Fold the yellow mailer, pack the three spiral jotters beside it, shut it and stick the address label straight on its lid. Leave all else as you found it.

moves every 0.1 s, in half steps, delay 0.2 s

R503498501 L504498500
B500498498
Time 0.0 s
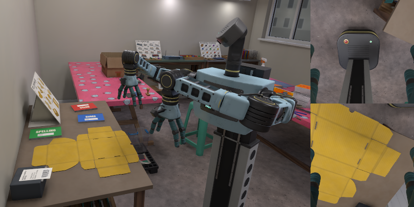C519 R472605556500600500571500429112t519434631i519566631m481566631r481434631e506583616 L519607463500600500429500571112t519566631i519434631m481434631r481566631e583564423

B500492495
R503500501 L501500502 B499483489
B499475483
B498467478
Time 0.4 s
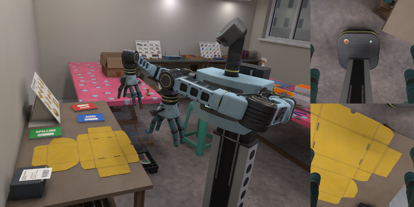C519 R472605558500600500570501429112t519434631i519566631m481566631r481434631e506583617 L517607465500600500430500572112t519566631i519434631m481434631r481566631e581563424

B498460474
B497454470
B497450467
B496446464
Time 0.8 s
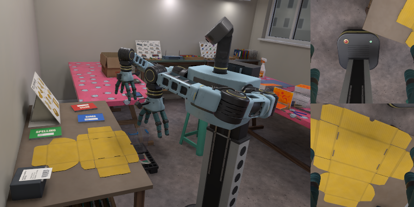C519 R464605579500600500565500424112t519434631i519566631m481566631r481434631e503584633 L502607483500600500435500576112t519566631i519434631m481434631r481566631e565564436

B496443462
B496441461
B496440461
B496441462
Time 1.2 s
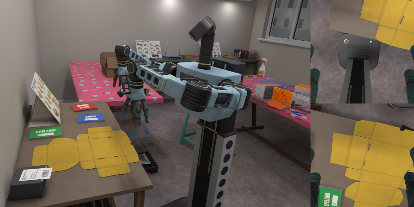C519 R454605612500600500556500417112t519434631i519566631m481566631r481434631e500584661 L482607512500600500444500583112t519566631i519434631m481434631r481566631e541563458

B496444463
B497448465
B497452468
B497457472
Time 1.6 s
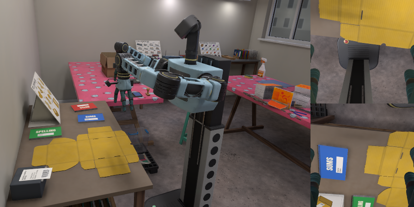C519 R449606648500600500546500411112t519434631i519566631m481566631r481434631e499584691 L465607545500600500454500589112t519566631i519434631m481434631r481566631e517563484

B498464476
B499471481
B499479486
B499487492
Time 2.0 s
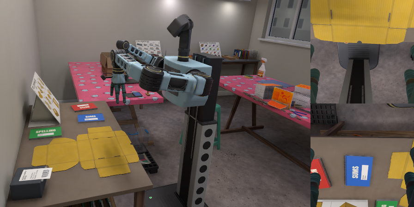C519 R447606673500600500539500408112t519434631i519566631m481566631r481434631e501583713 L455607570500600500462500592112t519566631i519434631m481434631r481566631e501564506

hold
hold
hold
hold
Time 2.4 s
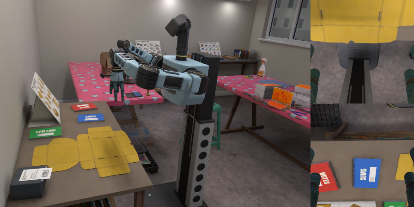C519 R447605679500600500537500407112t519434631i519566631m481566631r481434631e502583721 L453607576500600500463500593112t519566631i519434631m481434631r481566631e496564513

hold
hold
hold
hold
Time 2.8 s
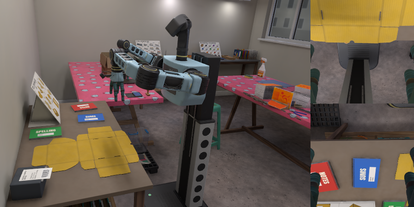C519 R447605679500600500537500407112t519434631i519566631m481566631r481434631e503583720 L453607576500600500463500593112t519566631i519434631m481434631r481566631e496564513

hold
hold
hold
hold
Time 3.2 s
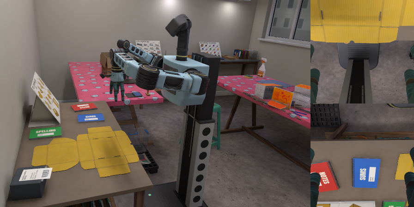C519 R447605679500600500537500407112t519434631i519566631m481566631r481434631e503583720 L453607575500600500463500593112t519566631i519434631m481434631r481566631e496564513

R501500497
R500504494498502501500
R493512488494502500500e492510497
R489520483492504501500e492518497
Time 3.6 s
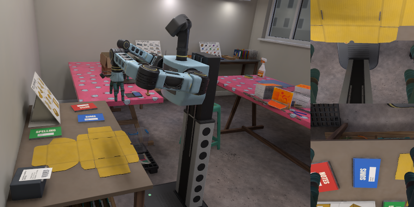C519 R447605679500600500537500407112t519434631i519566631m481566631r481434631e503583720 L453607576500600500463500593112t519566631i519434631m481434631r481566631e496564513

R483528477488506502500e489524494
R477534468486506503500e484528491
R474540459484506502500e479532489
R469546447482506503500e476534488
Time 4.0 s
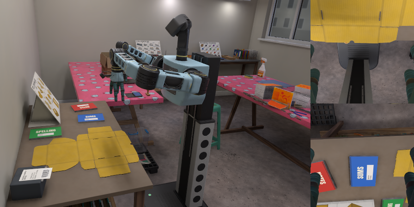C519 R445609676500600495534495406112t519434631i519566631m481566631r481434631e501586720 L453607576500600500463500593112t519566631i519434631m481434631r481566631e496563513

R468550437480506503500e473536485
R466552427480506503500e470538484
R465552419480504503500e464540479
R464552411481504505500e458538475
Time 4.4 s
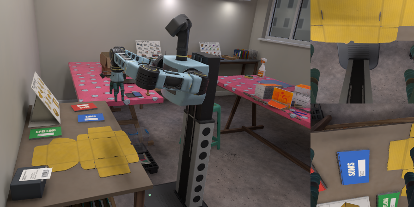C519 R439618667499599485531486406112t519434631i519566631m481566631r481434631e497591718 L453607576500600500463500593112t519566631i519434631m481434631r481566631e496563513

R466550404481502505500e455536472
R470548398483500506500e452530469
R473546397486498508500e451528467
R478542397486496509500
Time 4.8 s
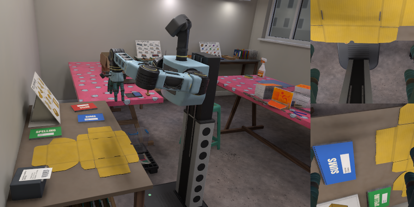C519 R433627652497597475529477407112t519434631i519566631m481566631r481434631e490596714 L453607576500600500463500593112t519566631i519434631m481434631r481566631e496564513

R481538400488494509500e450516465
R485536405491494510500e453510467
R488534413493494509500e454498470
R490530423495494510500e458492473
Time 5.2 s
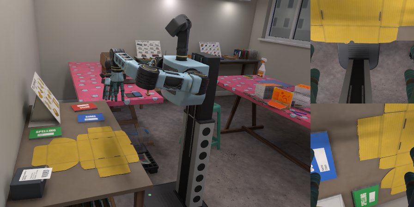C519 R428634635494595469533472410112t519434631i519566631m481566631r481434631e482600709 L453607576500600500463500593112t519566631i519434631m481434631r481566631e496564513

R492526434497494510500e462486478
R495524446499494509500e464484479
R496522456501496508500e470484484
R498518467501496508500e475484486
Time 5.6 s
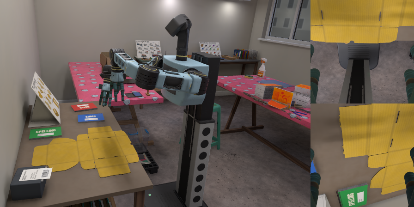C519 R426640622491594467537473411112t519434631i519566631m481566631r481434631e474600704 L453607576500600500463500593112t519566631i519434631m481434631r481566631e496563513

R499514475e484490491
R500510483500498504500e489492494
R502504489e492494495
hold
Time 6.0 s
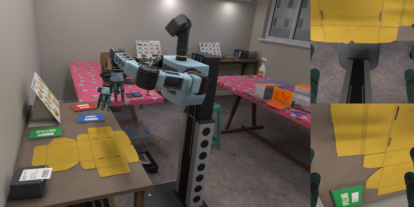C519 R425643617488594468540475412112t519434631i519566631m481566631r481434631e470597701 L453607576500600500463500593112t519566631i519434631m481434631r481566631e496563513

R501498497501500502500
hold
hold
hold
hold
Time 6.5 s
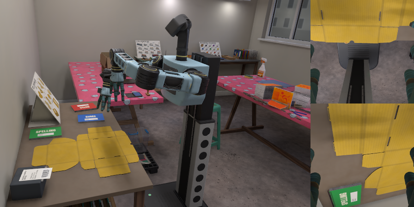C519 R425644616487594468541476412112t519434631i519566631m481566631r481434631e469596701 L453607576500600500463500593112t519566631i519434631m481434631r481566631e496563513

hold
R506498498
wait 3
R495502493497498497500t500506500i500494500m500494500r500506500 L498512479505500502500t500494500i500506500m500506500r500494500
R489508487496498495500t500512500i500488500m500488500r500512500 L491528459510500505500t500488500i500512500m500512500r500488500
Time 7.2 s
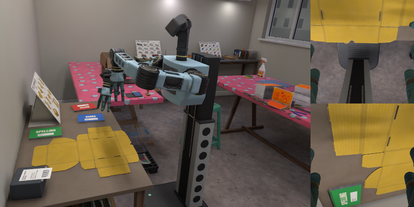C519 R425643616487594468541476412112t519434631i519566631m481566631r481434631e469596701 L453607576500600500463500593112t519566631i519434631m481434631r481566631e496563513

R478514476492498490500t500512500 L483550432515500507500t500488500i500512500m500512500r500488500
R470518466491498486500t500511500i500489500m500489500r500511500 L475566411521500509500t500489500i500511500m500511500r500489500
R464522460490498485500t500511500i500489500m500489500r500511500 L472576397525500510500t500489500i500511500m500511500r500489500
R463524459490498485500t500511500i500489500m500489500r500511500 L470580394527500509500t500489500i500511500m500511500r500489500
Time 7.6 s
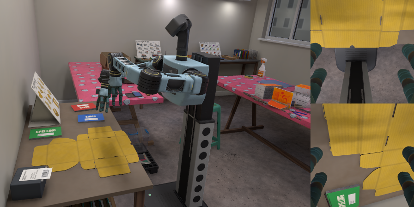C519 R423645613491593465540471413093t519446631i519555631m481555631r481445631e468598699 L451612569498600506464493593094t519554631i519445631m481445631r481555631e499567508

R464526460488498485500t500511500i500489500m500489500r500511500 L469582392526500512500t500489500i500511500m500511500r500489500
R462524461488498485500t500511500i500489500m500489500r500511500 L470582394526500512500t500489500i500511500m500511500r500489500
R462526461488500485500t500511500i500489500m500489500r500511500 L470584394526500512500t500489500i500511500m500511500r500489500
R461526459488500485500t500511500i500489500m500489500r500511500 L469584392526500512500t500488500i500511500m500511500r500489500
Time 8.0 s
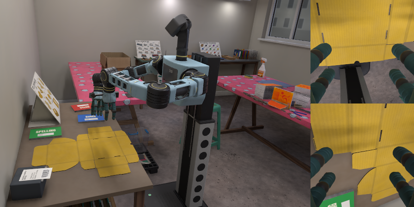C519 R416649606501591459538462416069t519459631i519543632m481543632r481456632e463603691 L445626551492597522464477591069t519542631i519456631m481456631r481544631e509577494

R461528459488500485500t500512500i500489500m500489500r500511500 L469588392526500512500t500488500i500512500m500512500r500488500
R462528461488498485500t500512500i500488500m500488500r500512500 L469588392526500512500t500488500i500512500m500512500r500488500
R462528461488498485500i500488499m500488499r500512499 L469588392526500512500t500492500i500512500m500512500r500488500
R462528463488498485500t500506499i500494499m500494499r500506499 L470588394524500512500t500494500i500506500m500506500r500494500
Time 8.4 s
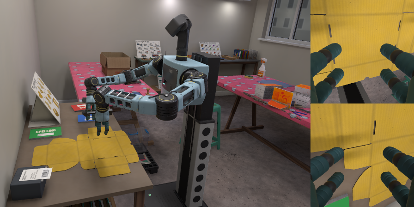C519 R409654599510587453535452419043t519472632i519531632m481531632r481469632e459607681 L439641534487592537467461586043t519528631i519469632m481469632r481531632e518586488

R468526465491498486500t500504500i500494500m500494500r500506500 L474580405521498511500t500496500i500506500m500506500r500494500
R472524472492500490500t500503499i500496499m500496499r500504499 L479570418519498510500t500496499i500505499m500505499r500495499
R480518480493500494500t500509497i500486496m500486496r500514496 L485554437514498508500t500491497i500513496m500513496r500487496
R484514487496500495500t500503499i500495499m500495499r500505499 L490538457511500506500t500500499i500502500m500502500r500498500
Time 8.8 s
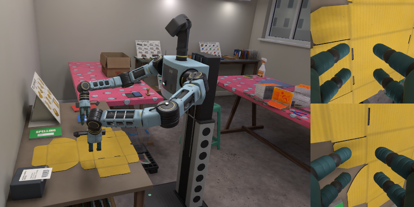C519 R403659593519583447531444423026t519480631i519522631m481522631r481478631e456609668 L434655516482585550469447579026t519520631i519478632m481478632r481522632e520595489

Rt500508497i500488496m500488496r500512496 L495522476t500502500
Rt500496502i500504502m500504502r500496502
Lt500502501
Li500499500m500499500r500501500
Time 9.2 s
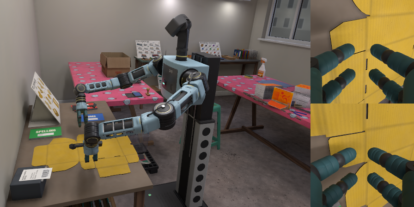C519 R400662591522581445529441425010t519487629i519513629m481513629r481487629e454609660 L432662508479581555471441575020t519518630i519482631m481482631r481518631e517599493

hold
Rt500499500
hold
hold
R501498504 L503496501
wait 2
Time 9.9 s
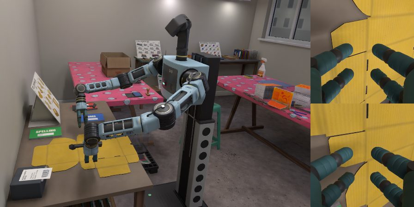C519 R400661590521581445529441425021t519481631i519518631m481518631r481482631e454608660 L431662508479581555471441576022t519519631i519481631m481481631r481519631e517599493

hold
L503498503
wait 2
R502516506 L505516496
R499534509 L505534492
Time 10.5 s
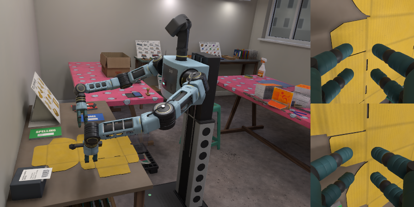C519 R400661591521581445529441425021t519481631i519518631m481518631r481481631e454608660 L432662509479581555471441576022t519519631i519481631m481481631r481519631e517599493

R499548513 L506546489
R499550513 L506548489
R499546515 L506544489
R501538513 L507538491
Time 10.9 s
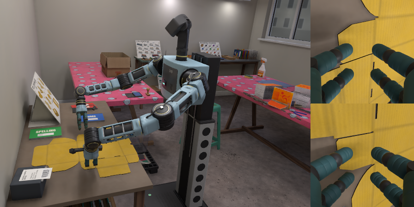C519 R399667592522581445529441425021t519481631i519518631m481518631r481481631e454609659 L432667507479581555471441575022t519519631i519481631m481481631r481519631e516600495

R500528511 L506528493
R500520506 L506520498
R503512497 L502512506
R508504486 L498504516
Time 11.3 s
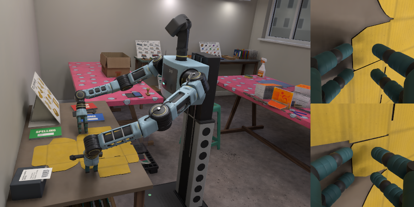C519 R399674594522581445529441425021t519481631i519518631m481518631r481481631e455611656 L433674505479581555471441575022t519519631i519481631m481481631r481519631e513603498

R510502481 L495502521
R512500481t500498501r500498501 L495498521
R510488486497502499500 L498488516503500501500
R507476491492500497500 L498474511507500502500
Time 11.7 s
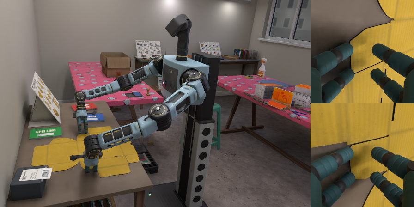C519 R399674592521581445529441425020t519482631i519518631m481518631r481482631e455611655 L432675507479581555471441576022t519519631i519482631m481482631r481519631e512604499

R505464492487500494500 L500462511512500504500
R505454492483500494500 L500452511517500506500
R510448486480500493500t500503499r500503499 L499448515521500509500i500504499m500505499
R514446480476500492500t500504499r500504499 L496446523523500510500i500505499
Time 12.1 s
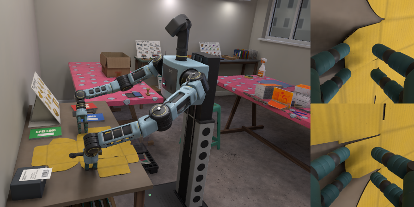C519 R400671591522579442528438427025t519477632i519518631m481518631r481477632e455611656 L431671508478579557471439574026t519519631i519477632m481477632r481519631e513603498

R516450470475500490500t500506498r500506498 L491448533525502510500i500506499m500507499
R519454461473498491500 L489454543527502509500i500507499m500507499
R524466450472498489500i500496499m500496499r500506498 L483466551528502511500i500506499m500507499
R525478443474500488500t500504499i500491497m500491497r500508498 L482478558528500511500
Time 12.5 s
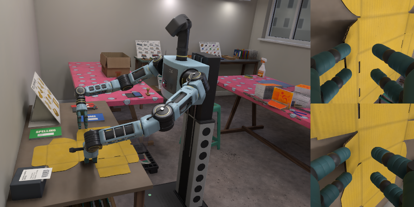C519 R401661588525570433525429435022t518480631i519519631m481519631r481480631e455611658 L430661511474570566475429566023t519519631i519480631m481480631r481519631e515602495

R528490438482500492500t500503500i500490497m500490497r500507499e504508477 L479488564m500500501
R529500435t500500501i500495498m500495498r500503500 L478498566i500496502m500496502
R530510433503500501500t500496502i500501500m500501500r500498501 L478510571497500499500i500494502m500494502
R530520433515500505500t500494502i500504501m500504501r500495502 L478522571485500495500i500492503m500492503
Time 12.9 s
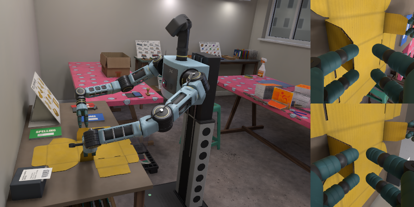C519 R405657579529560425522420444005t518490628i519511629m481511629r481490628e456612656 L427657521471560575479420556015t519519631i519488629m481489629r481519631e515604497

R529530435523500509500t500492503i500505502m500505502r500494503 L479532568477500491500i500489503m500489503
R527536436525500510500t500493502i500507502m500507502r500491503 L477536564475500490500i500492502m500490503
R524544446526500512500r500491502 L481544557473500491500i500495501m500495501
R523550453523500510500r500492502 L484550549475500490500m500499500
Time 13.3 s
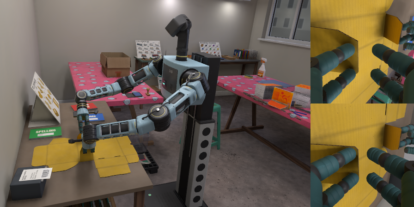C519 R409661568527566430524425438014t518484630i519514630m481514630r481487630e456613651 L423661532474567570476425562021t519519631i519482631m481482631r481519631e512605501

R516538468516500509500r500494501 L491540533483500494500i500501500
R510516486 L498514518m500501499
R516468509 L517468506
R528428528 L540428500
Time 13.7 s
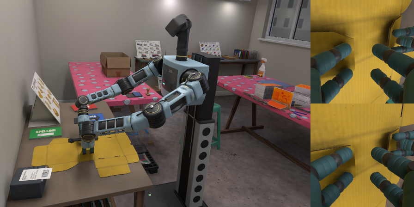C519 R412669560524576439528435430021t518481631i519519631m481519631r481479631e457612643 L420669539477576561473435571024t519519631i519479632m481480632r481519631e506605507

R542416555 L567414485i500501499m500501500
R545424579r500501500e502500613 L587424471500500500500e580466407
R539450603r500503499 L599450450
R528472618 L600472432
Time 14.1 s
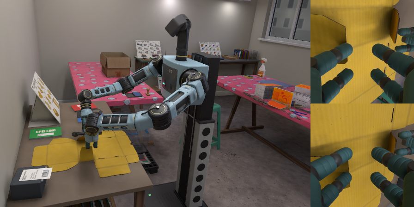C519 R416659566522577440528436429022t518481631i519519631m481519631r481478632e457614652 L426659538477577560473436572022t519519631i519481631m481481631r481519631e512602498

R516490627 L596490416
R507498630 L592498409
R502510630r500501500 L588510404
R498522629 L585522403
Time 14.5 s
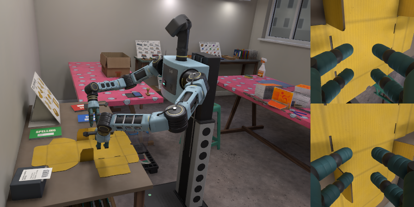C519 R420654585522577439528436429022t518481631i519519631m481519631r481480631e460613673 L442654527476577559473436572022t519519631i519481631m481481631r481519631e528597485

R494538624 L579538404
R492548619501500497500 L573546406
R488550603 L560550417
R490546585 L548546428
